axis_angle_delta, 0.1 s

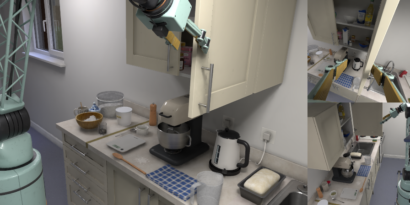R 436 -631 757, 83 18 -53, 21 -98 0, 96. Base. Camera -318 -1223 873, 67 67 -32, 71 -70 3

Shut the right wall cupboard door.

position: 0.2 4.2 0.1; rotation: 0.02 0.08 1.00 2.6
base: 0.0 0.0 0.0
